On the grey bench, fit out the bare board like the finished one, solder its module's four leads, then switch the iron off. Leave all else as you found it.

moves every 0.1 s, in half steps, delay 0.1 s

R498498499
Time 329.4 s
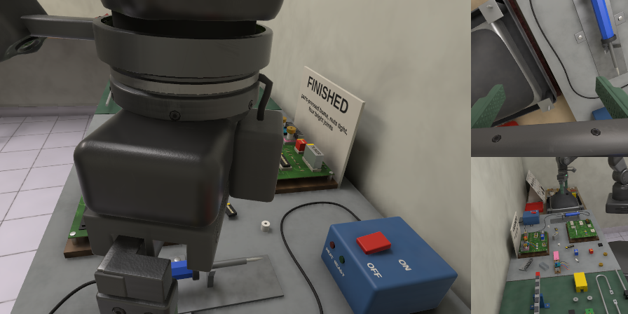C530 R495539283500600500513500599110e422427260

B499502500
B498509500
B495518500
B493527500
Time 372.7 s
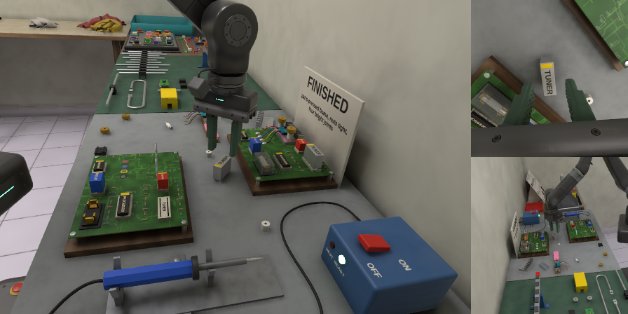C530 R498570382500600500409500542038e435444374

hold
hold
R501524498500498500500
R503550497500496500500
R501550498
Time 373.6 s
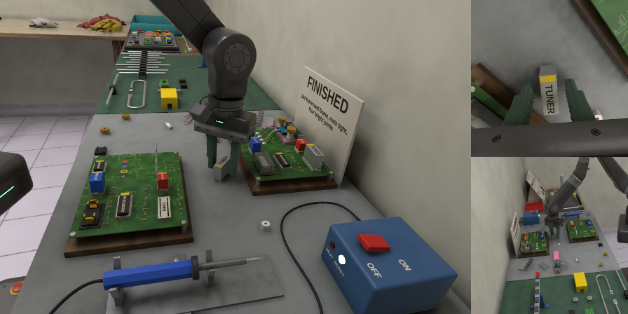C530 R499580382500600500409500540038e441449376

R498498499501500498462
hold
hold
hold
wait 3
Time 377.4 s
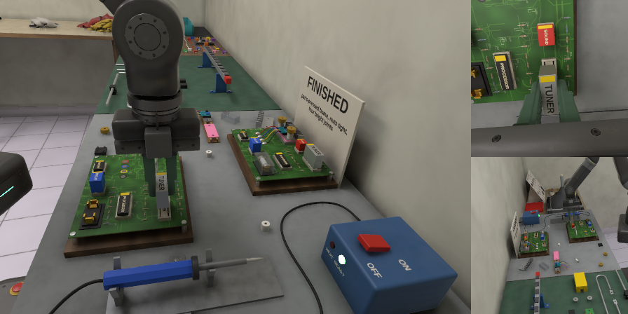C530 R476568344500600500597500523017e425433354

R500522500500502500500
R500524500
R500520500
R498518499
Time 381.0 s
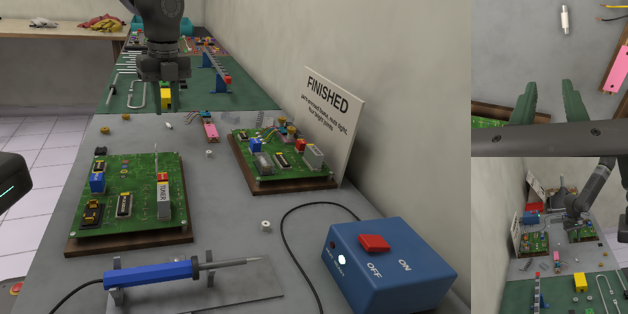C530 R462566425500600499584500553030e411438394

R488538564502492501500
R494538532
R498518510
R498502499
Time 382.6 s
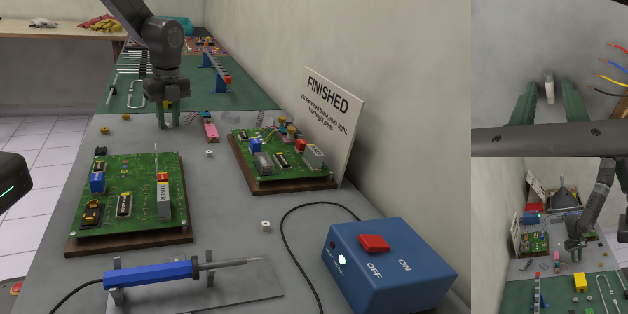C530 R460584438500600500583500555026e417449407

hold
hold
hold
R499498497
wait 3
R499466497
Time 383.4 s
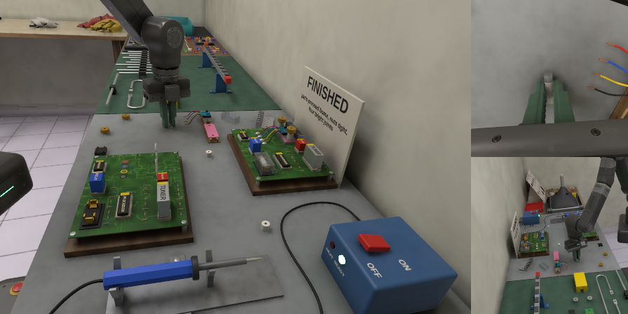C530 R460584437500600500583500555009e417449407

R498432493
R495420468500504500500
R493426441500506500500
R491450415500508500500
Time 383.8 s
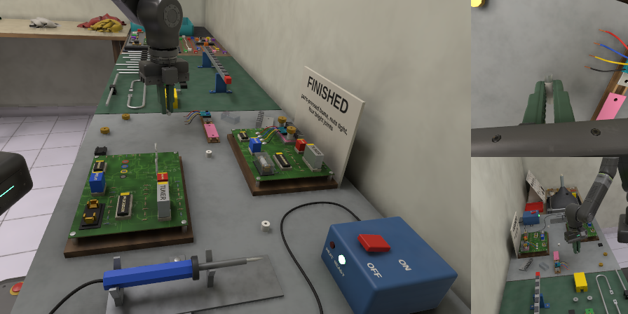C530 R460568431500600500585500553009e411439396

R490480395498510499500
R488496388498512499500
R488498388500512500500
R487496387500512500500
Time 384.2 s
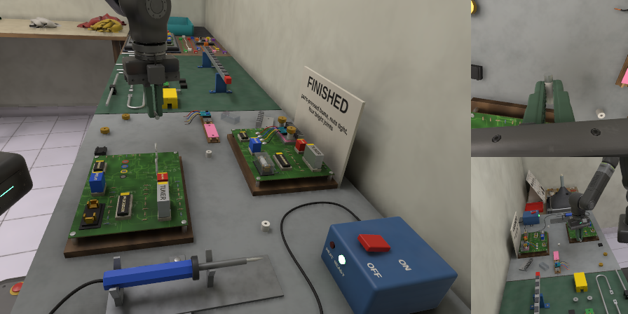C530 R457566407500600501589499546009e409432383

R487496387499512502500
R488496388497512501500
R489498386498512499500
R487498385498510499500
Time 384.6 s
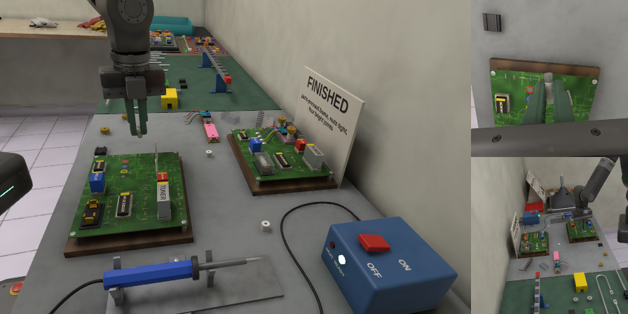C530 R454565382500600500593500537009e407428371

R488496388498510499500
R488496388498512499500
R488498388500512500500
R488498388500512500500
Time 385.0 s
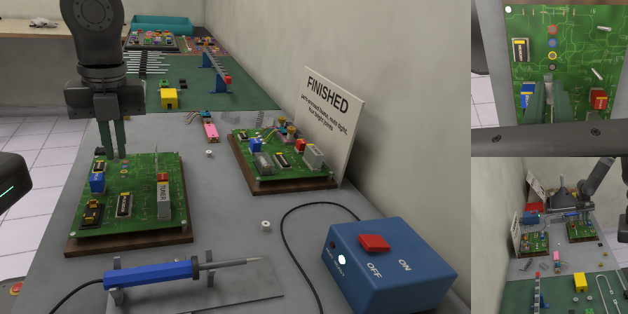C530 R452565357500600501596500529009e406425359

R491500393498512499500
R492516417497508501500
R495530447497504501500
R499522476
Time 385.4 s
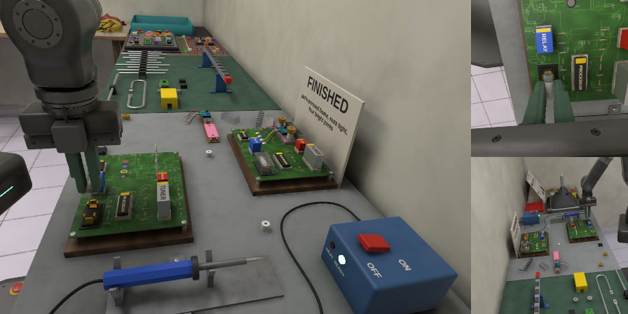C530 R449568339500600500597500523009e411426352

R500506494
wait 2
R500500500
hold
R502502501
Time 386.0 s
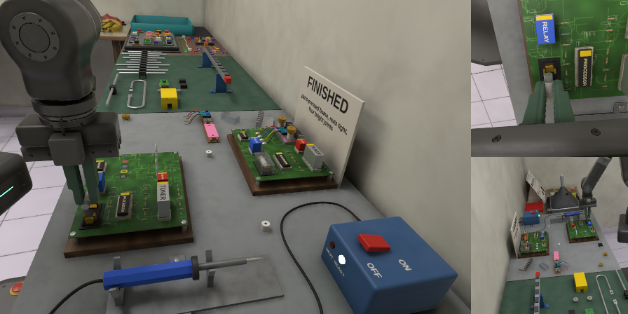C530 R450569338500600500597500523009e412427351

hold
hold
hold
R499510502
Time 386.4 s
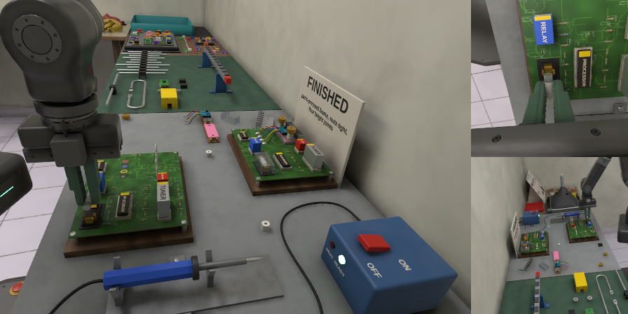C530 R450569338500600500597500523009e412427351

R499522502
R498526499
R498522499501502498500
R498522499
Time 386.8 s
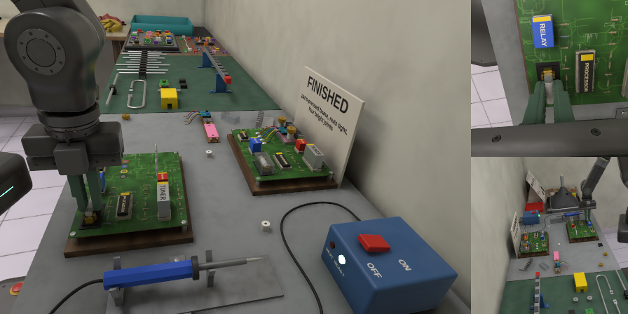C530 R450573338500600500597500523009e417429352

R498528499500500500500
R498522499
hold
hold
R498510499
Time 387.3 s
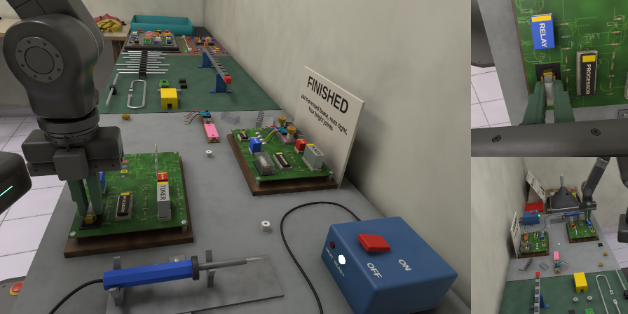C530 R450574338501600500597499522009e419430352

R498498499
R498496499
hold
hold
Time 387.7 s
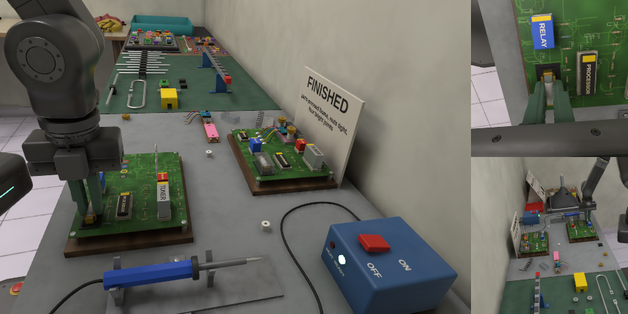C530 R450574338500600500597500522009e418430352

R500496500500500500512
hold
hold
hold
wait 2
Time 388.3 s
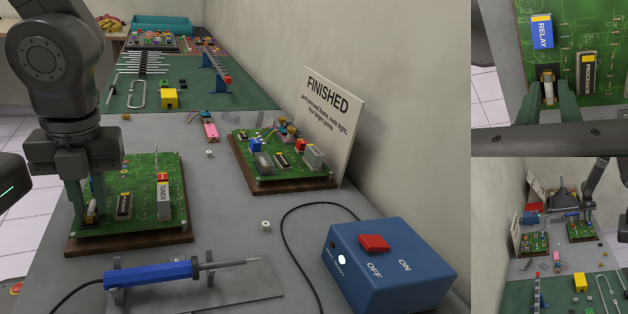C530 R450574338500600500597500522021e418430352

R500482506
R504448517500498500500
R516438541500492500500
R533456575500486500500
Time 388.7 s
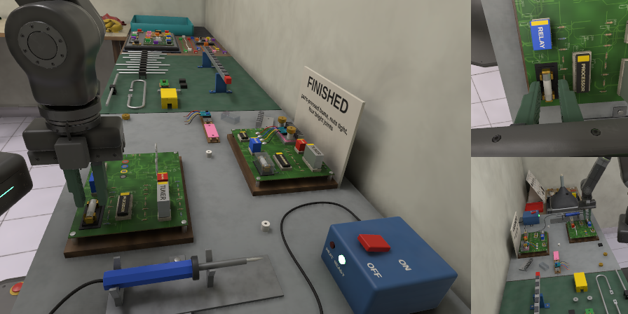C530 R452565343500600500597500525021e408426353

R544478601500482500526
R549492610500480500500
R548500612502480501500
R548502612502482501500
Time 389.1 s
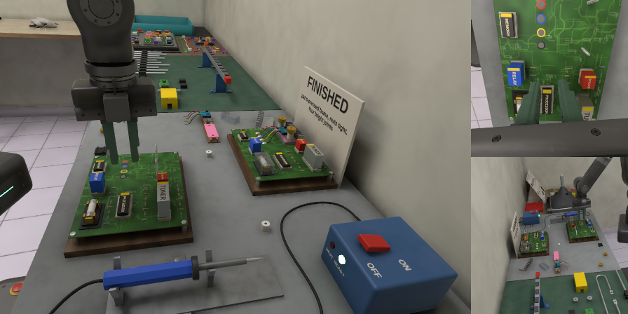C530 R462562366500600500592500539033e410427363

R548500612500482500500
R548500612500480500500
R547502609503480499500
R547502609503480499500
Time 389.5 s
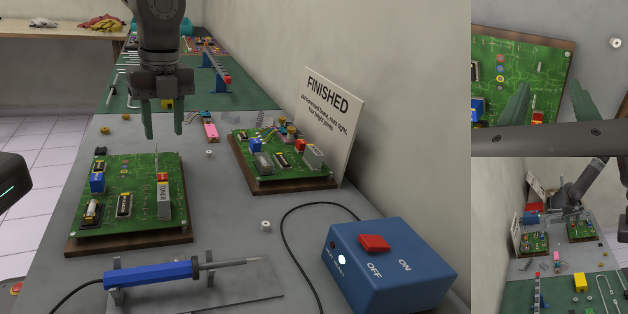C530 R473562391500600499586500552047e416433375

R547500609502480501500
R549500610502482501500
R548500607501482498500
R547498609501480498500
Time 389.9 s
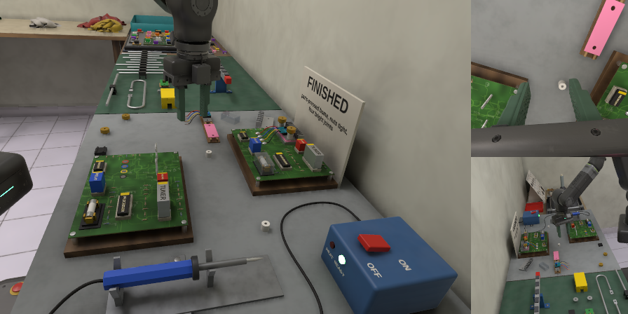C530 R485563416500600499577500564047e423441388

R547498609502480501500
R548498607502482501500
R546502606503482499500
R545506608501480498500
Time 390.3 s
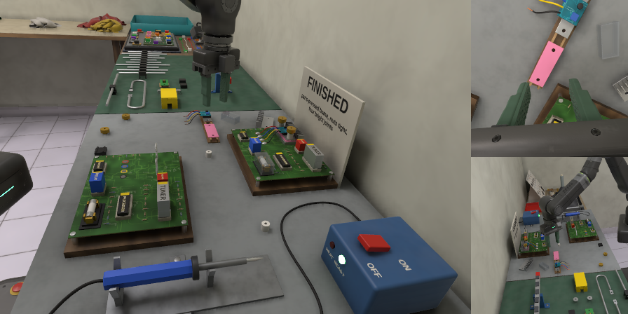C530 R494563437500600499568501573047e429453401

R538522588501484498500
R524548555503490499500
R510546523
R502522507
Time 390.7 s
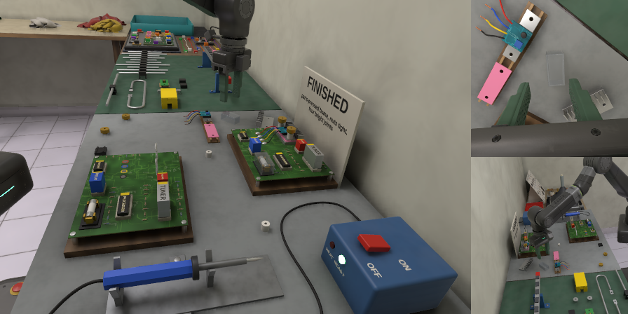C530 R502571454500600500560500580047e435465410

hold
R499498497500500500500
R499498497
hold
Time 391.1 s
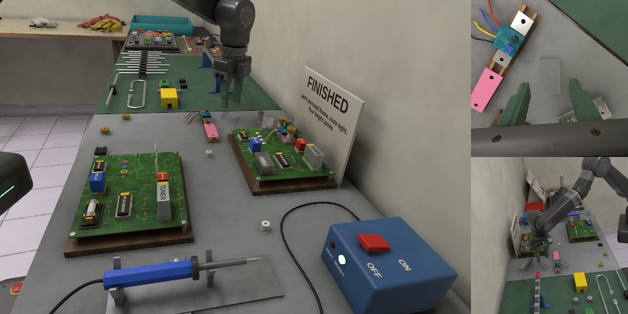C530 R502572454500600500560500580047e435466411

hold
hold
R497496497
hold
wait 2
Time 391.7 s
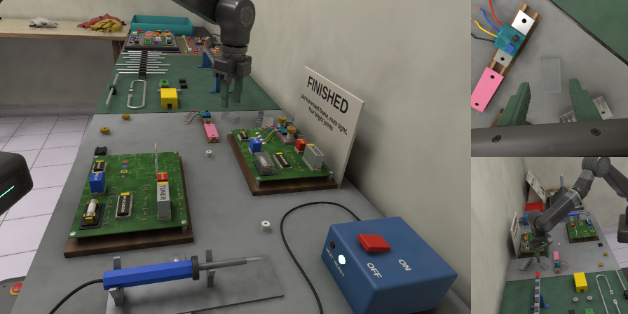C530 R502571454500600500560500580047e435465410

R499524502500502500500
R499548502500504500500
R499550502500504500500
R498534499
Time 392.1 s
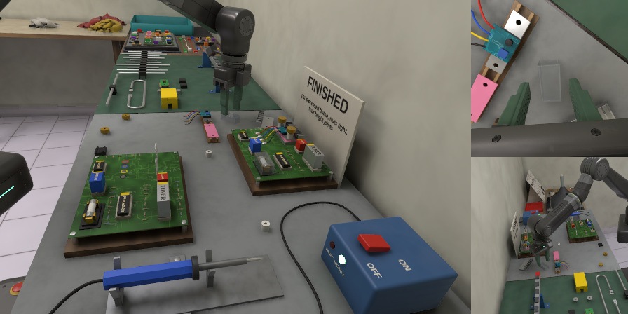C530 R502580455500600500562500578047e437470413

R497516497
R499502497
hold
R498498499500500500460
R498498499500500500460
R498498499500500500460
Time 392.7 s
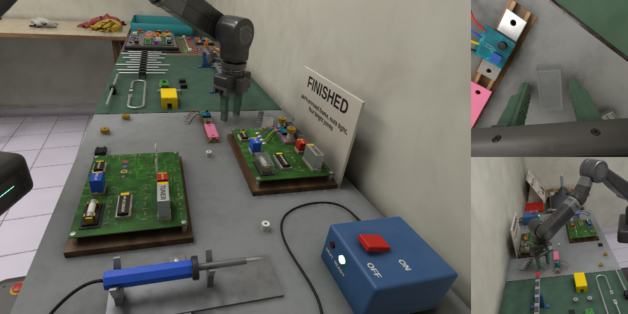C530 R502582455500600500562500578047e437471413

hold
hold
R498498499501500498474
hold
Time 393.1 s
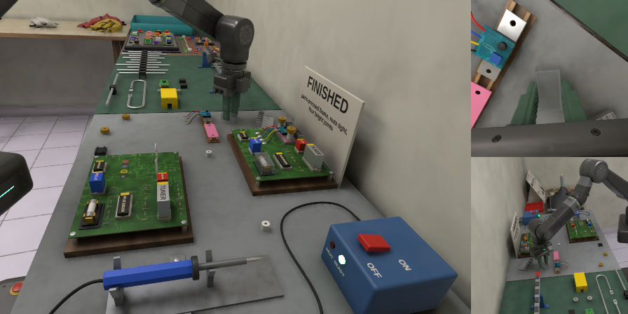C530 R502582455500600500562500578026e437471413

R498498499500500500500
hold
hold
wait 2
R499462497
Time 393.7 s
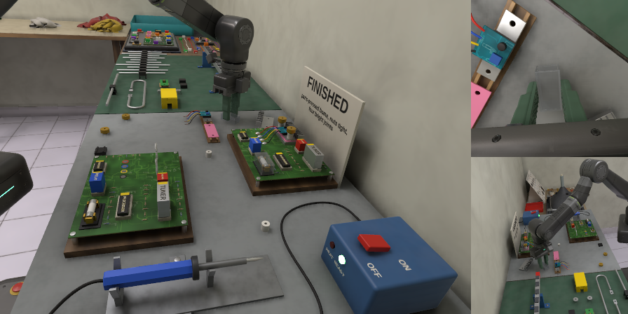C530 R502582455500600500562500578026e437471413

R498426495
R488404480500502500500
R479408460500506500500
R469436427500512500500
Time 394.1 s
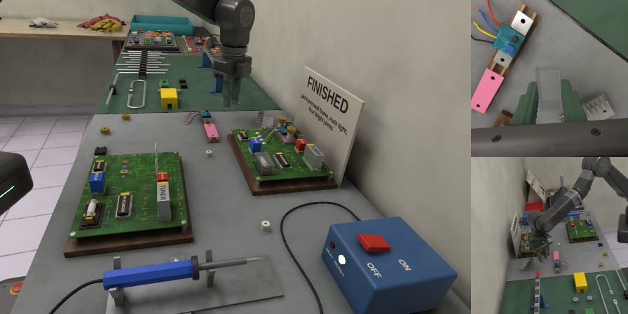C530 R501566452500600500563500578026e432459406

R457472401500516500500
R450492392500518500500
R448496391499518502500
R451498390499518502500
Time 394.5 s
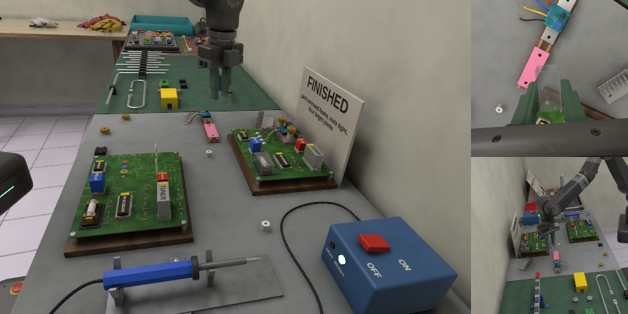C530 R491560431500600501572499569026e425445393

R451498390498518499500
R449498389498518499500
R451498390500518500500
R451498390500518500500
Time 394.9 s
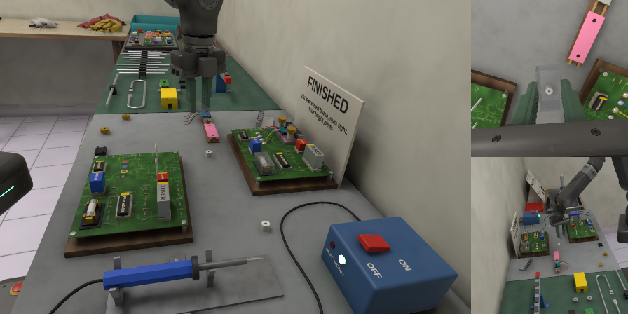C530 R480560407501600500581499558026e418435380

R450498392499518502500
R450498392497518501500
R451500390498518499500
R451500390500518500500
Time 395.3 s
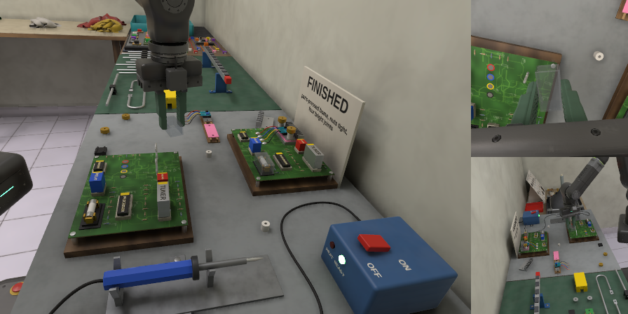C530 R469560383500600500588500547026e412429368

R451498390500518500500
R451498390498518499500
R453500391497518501500
R452502393499518502500
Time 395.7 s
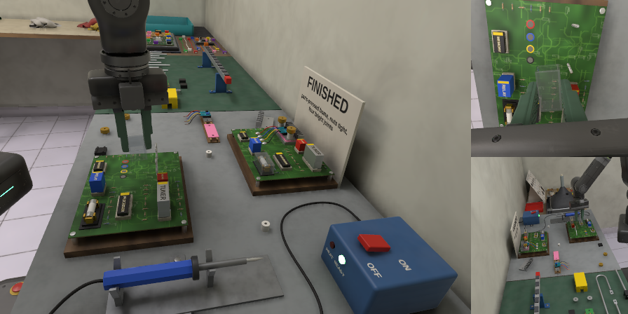C530 R458560358501600500594499534026e405425357

R454508398500516500500
R467528425498512499500
R483546457497508501500
R492534482
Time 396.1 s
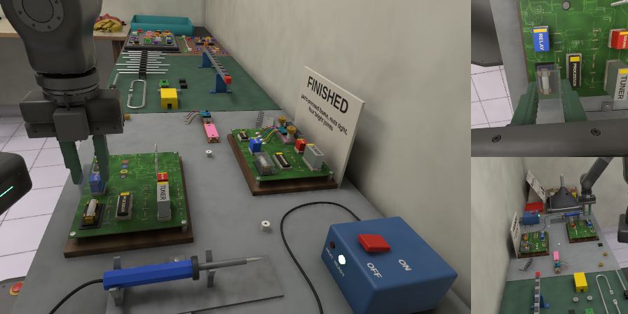C530 R450566339500600500597500522026e409426351

R498512495
hold
hold
hold
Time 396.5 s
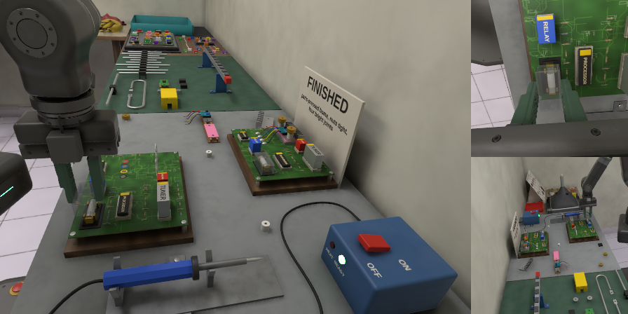C530 R449568338500600500597500522026e410426351

hold
R500500500
R501500503
hold
R500500500
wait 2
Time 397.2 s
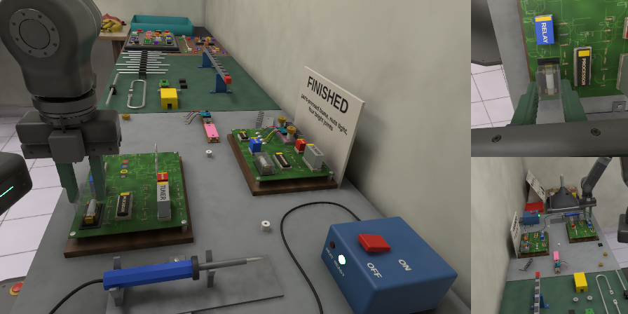C530 R450568338500600500597500522026e411427351

R500514500
R500526500
R500528500
R498526499
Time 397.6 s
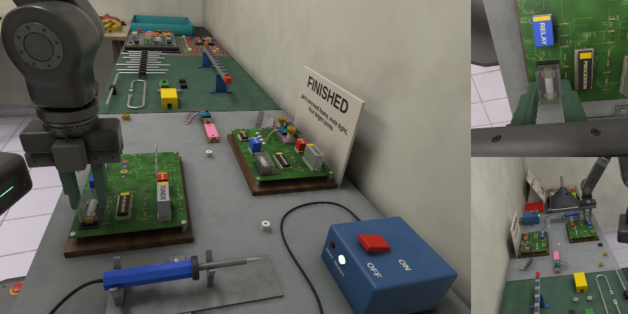C530 R450573338500600500597500522026e416429352

R498524499
R498524499
R498526499
hold
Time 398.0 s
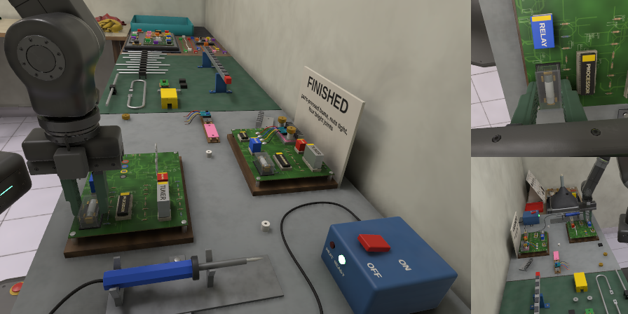C530 R450574338500600500597500522026e419430352

hold
R498512499
R498500499
R498496499
hold
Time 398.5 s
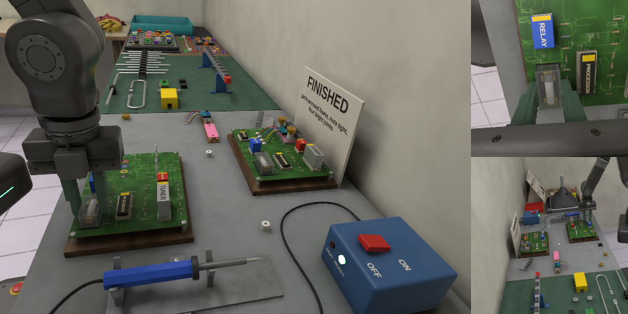C530 R450574338500600500597500522026e418430352

hold
R498496499501500498510
R498496499501500498508
R498496499500500500500
hold
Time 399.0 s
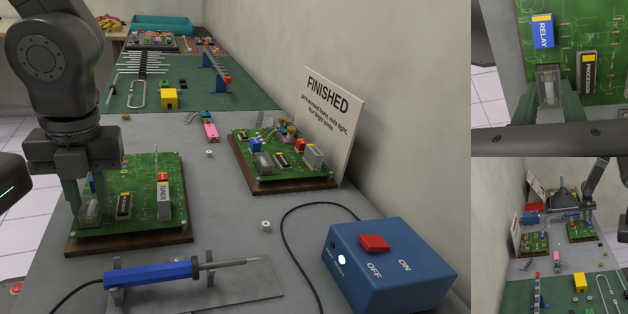C530 R450574338500600500597500522036e418430352

hold
R500500500
R502482505
R507448514
